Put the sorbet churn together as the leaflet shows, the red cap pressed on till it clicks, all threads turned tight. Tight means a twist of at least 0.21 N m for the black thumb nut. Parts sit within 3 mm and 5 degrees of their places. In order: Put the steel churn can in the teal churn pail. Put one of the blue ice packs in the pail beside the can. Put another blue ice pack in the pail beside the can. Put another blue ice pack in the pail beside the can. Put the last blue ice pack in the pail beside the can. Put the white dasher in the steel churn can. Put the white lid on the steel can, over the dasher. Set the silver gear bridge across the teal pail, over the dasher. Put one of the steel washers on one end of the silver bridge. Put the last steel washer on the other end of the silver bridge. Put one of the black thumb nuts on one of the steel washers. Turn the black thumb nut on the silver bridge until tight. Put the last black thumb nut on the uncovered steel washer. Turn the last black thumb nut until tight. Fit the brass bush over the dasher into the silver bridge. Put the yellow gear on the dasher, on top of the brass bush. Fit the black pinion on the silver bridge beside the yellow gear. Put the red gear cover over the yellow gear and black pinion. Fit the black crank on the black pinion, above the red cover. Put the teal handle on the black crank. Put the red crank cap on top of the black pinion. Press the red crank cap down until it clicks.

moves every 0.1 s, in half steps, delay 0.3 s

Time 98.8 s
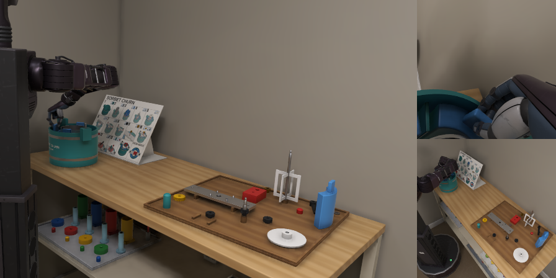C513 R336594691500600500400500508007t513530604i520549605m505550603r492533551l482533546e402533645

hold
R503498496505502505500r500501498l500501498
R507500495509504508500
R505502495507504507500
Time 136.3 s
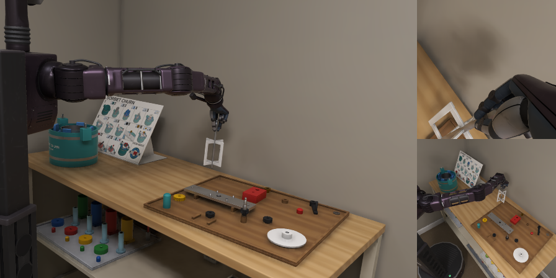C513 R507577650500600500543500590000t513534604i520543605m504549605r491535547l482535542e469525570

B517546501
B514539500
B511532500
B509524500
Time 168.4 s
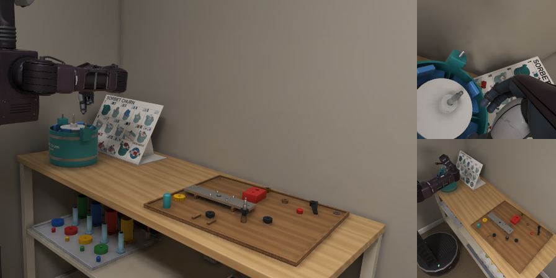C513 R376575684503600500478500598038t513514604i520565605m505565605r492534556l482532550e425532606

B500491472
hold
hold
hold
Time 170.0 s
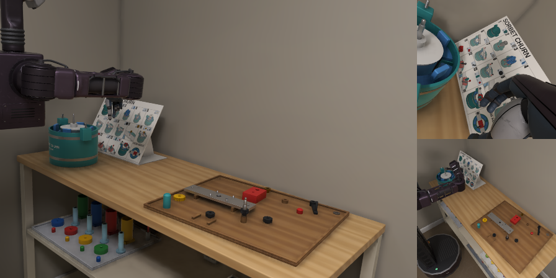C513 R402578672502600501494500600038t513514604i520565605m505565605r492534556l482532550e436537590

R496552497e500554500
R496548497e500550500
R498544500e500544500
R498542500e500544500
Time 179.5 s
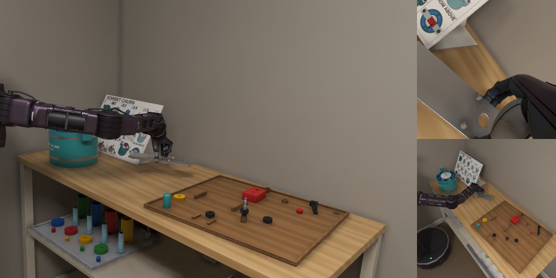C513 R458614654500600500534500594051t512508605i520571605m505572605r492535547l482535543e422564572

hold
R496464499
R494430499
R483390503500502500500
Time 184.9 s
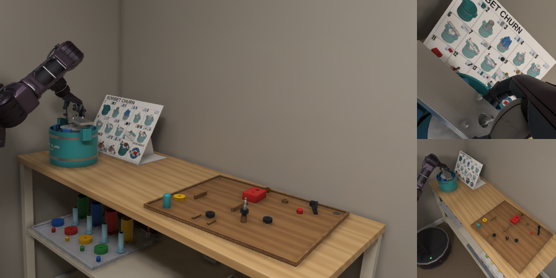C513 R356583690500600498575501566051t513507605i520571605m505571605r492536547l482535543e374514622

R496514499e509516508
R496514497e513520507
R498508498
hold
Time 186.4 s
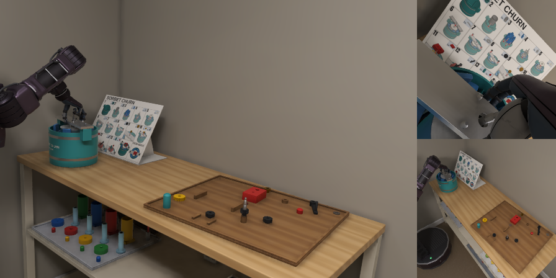C513 R356587690500600498575502566067t513499604i520579606m505579606r492536547l482535543e375518624

Rr500501503l501499503
hold
Rt500501500r500500503l500500501
R496486499l500500501
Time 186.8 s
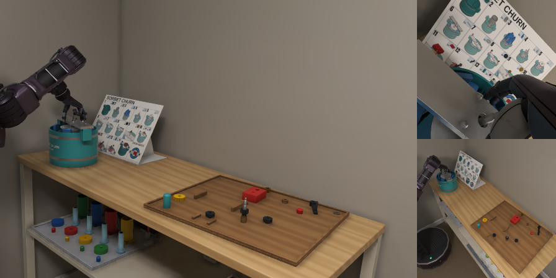C513 R356587690500600498575502566066t513499604i520578606m505579606r492534551l482533548e375518624

R498460500
R498440500r500500501
R498434498
R496448497
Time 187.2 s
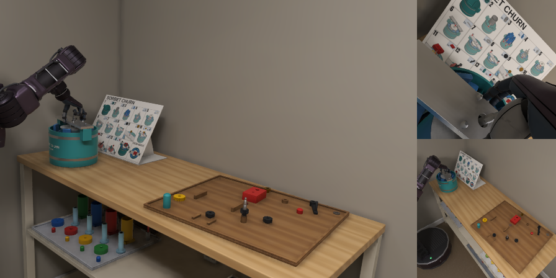C513 R356586690500600498575502566064t513501605i520577606m505578606r492534555l482533550e375517623

R496472497
R498492500
hold
hold
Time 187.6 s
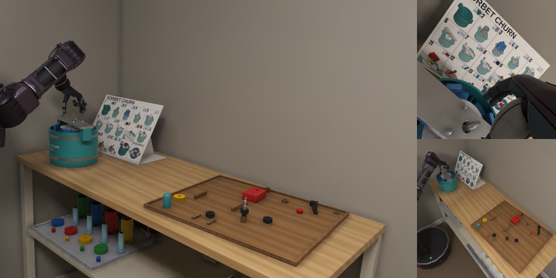C513 R356575690500600498575501566064t513501605i520577606m505578606r492534555l482533550e375513620

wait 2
Ri500501500m500499499
Rt500498500i498504500m499487496
Rt500493500i496508500m499470485
Rt500490499i494510499m499464469
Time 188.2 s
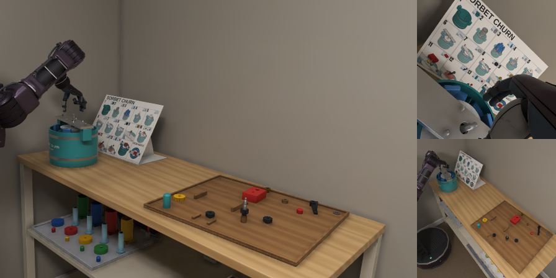C513 R356575690500600498575502566064t513501605i520577606m505578606r492534555l482533550e375513620

Rt500491498i495507498m501472462
Rt500495499
Ri498502499m500496490
Rm500499495
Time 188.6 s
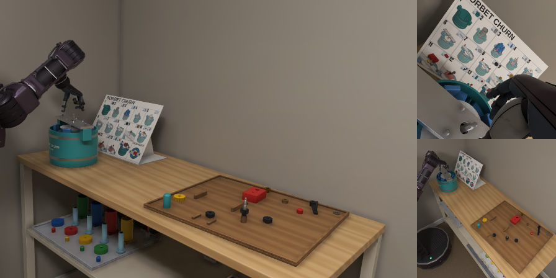C513 R356575690500600498575502566059t513492604i515587605m504541577r492534555l482533550e375513620

hold
B500499501
B498495502
B496490504
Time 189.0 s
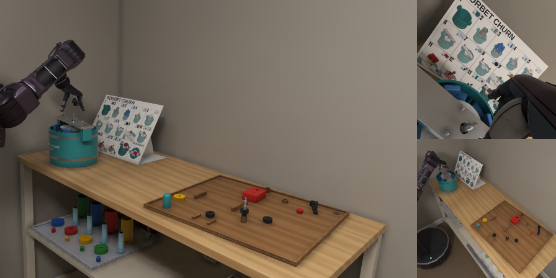C513 R356575690500600498575502566059t513490603i513587605m505537563r492534555l482533550e375513620

B493485507
B491480509
B489475511
B487470514
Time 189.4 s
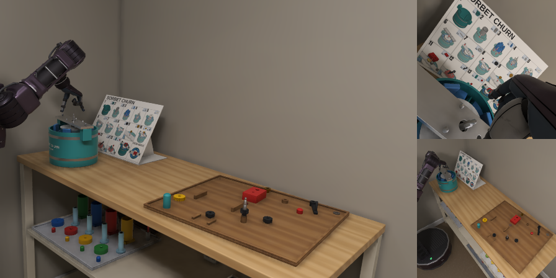C513 R357575688500600497574502567059t513490603i513587605m505537562r492534555l482533550e377513618

B485465516
B483460518
B482456520
B480452522
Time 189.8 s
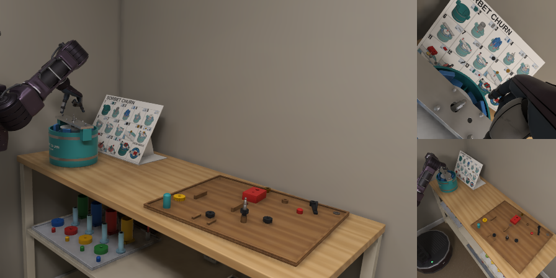C513 R359575679500600497571502570059t513490603i513587605m505537562r492534555l482533550e383513610

B479449523
B477445525
B476442526
B475439528
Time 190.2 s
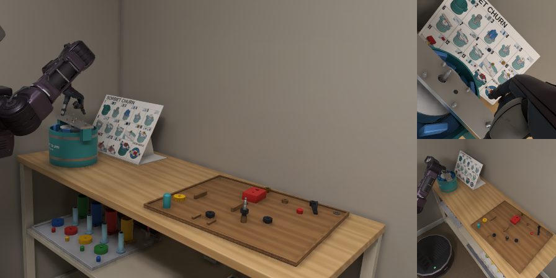C513 R365575665500600497567502574059t513490603i513587605m505537562r492534555l482533550e393513597

B474436529
B473434530
B472432531
B471431531
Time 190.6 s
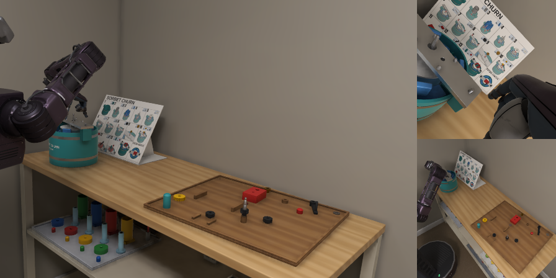C513 R374575647501600498560502580059t513490603i513587605m505537562r492534555l482533550e407513582

B471430531
B472430532
B472430532
B471430532
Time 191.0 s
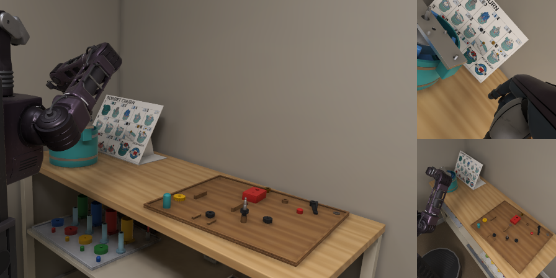C513 R385575628501600498553502585059t513490603i513587605m505537562r492534555l482533550e424513566

B471430532
B472431531
B473433530
B473436529
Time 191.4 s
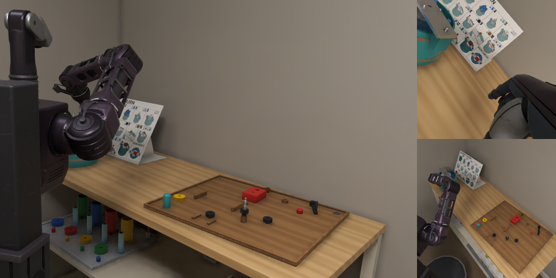C513 R399575610501600498544502590059t513490603i513587605m505537562r492534555l482533550e443513552

B474438528
B475439528
B476442527
B477446525
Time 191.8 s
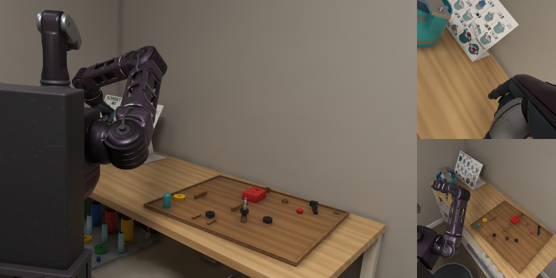C513 R413575594501600498537502593059t513490603i513587605m505537562r492534555l482533550e462513540

B479450522
B481453521
B482457520
B484462518
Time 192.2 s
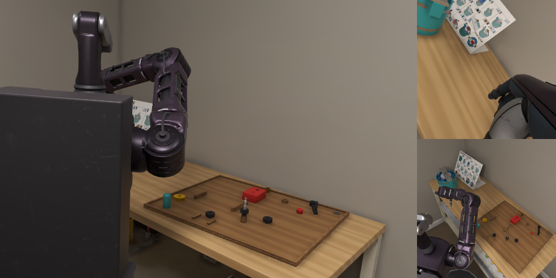C513 R426574581501600498530501596059t513490603i513587605m505537562r492534555l482533550e478513532

B486467515
B488471513
B489476511
B492481508
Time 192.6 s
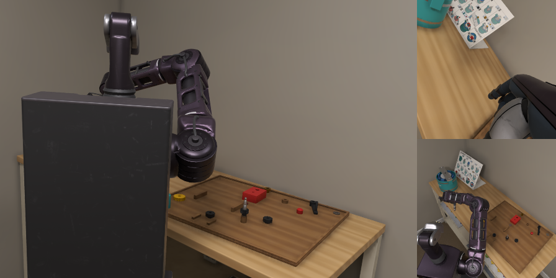C513 R436574573501600498524502597059t513490603i513587605m505537562r492534555l482533550e490513526

B494486506
B496492504
hold
hold
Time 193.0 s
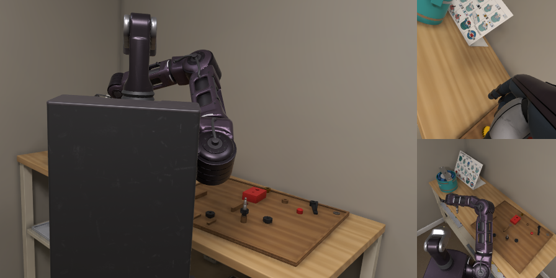C513 R441574569501600498522502598059t513490603i513587605m505537562r492534555l482533550e497513524

hold
hold
hold
hold
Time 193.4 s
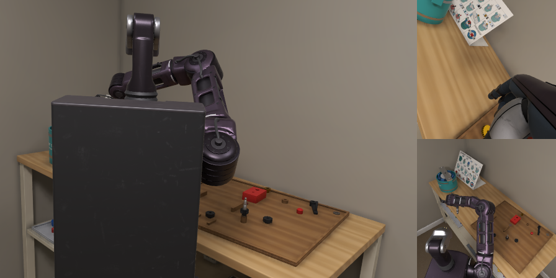C513 R441575569502600498521502598059t513490603i513587605m505537562r492534555l482533550e498513524

hold
hold
hold
hold
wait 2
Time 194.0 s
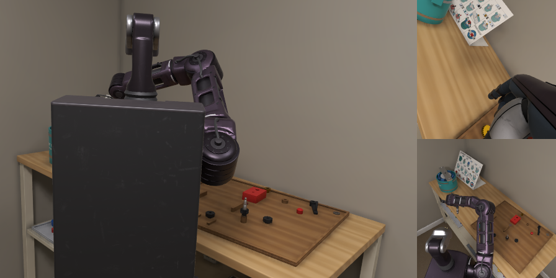C513 R441575569501600498521502598059t513490603i513587605m505537562r492534555l482533550e498513524

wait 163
B497494502
B492482506
B486468510
B483460512
B484461511
B488473508
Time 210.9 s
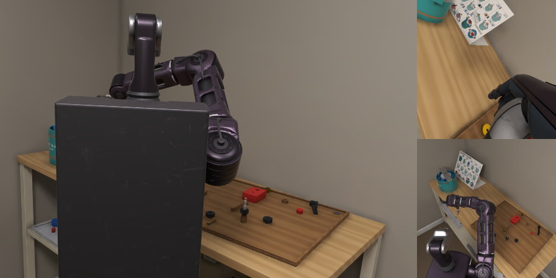C513 R444575566502600498520502598059t513490603i513587605m505537562r492534555l482533550e503513521

B495488504
hold
hold
hold
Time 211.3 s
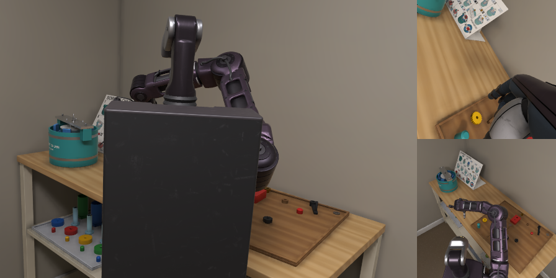C513 R456574560501600498518502598059t513490603i513587605m505537562r492534555l482533550e513513518

hold
hold
hold
hold
